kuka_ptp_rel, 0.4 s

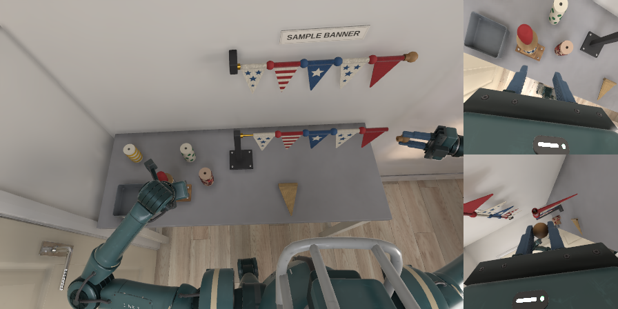R joints 53 67 -43 60 -30 83 17, 528 -404 220, 35 92 -20, -26 -11 -96, 28. L joints 50 82 -20 130 -92 104 53, 365 363 243, 35 7 -94, 19 -98 0, 52. Torso joints 403. Base. Camera 136 146 990, 42 4 -91, -2 -100 -5

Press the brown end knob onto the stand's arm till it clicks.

R: PTP_REL {A1 1.24, A2 -4.01, A3 0.37, A4 -5.40, A5 1.66, A6 1.82, A7 0.38}
R: GRIP(0.0)
L: PTP_REL {A1 0.04, A2 -0.06, A3 -0.01, A4 0.01, A5 -0.02, A6 0.06, A7 0.03}
